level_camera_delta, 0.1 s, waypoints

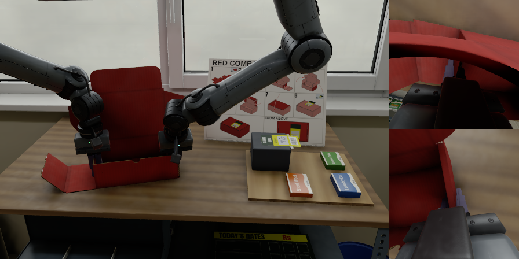R -73 536 979, -11 89 44, 97 0 23, 13. L -301 546 933, 0 100 0, 97 0 23, 7. Base. Camera 561, -1 41 91, 100 1 0

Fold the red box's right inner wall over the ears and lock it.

R500511499503499502487 L497506497501500500493 B500500500
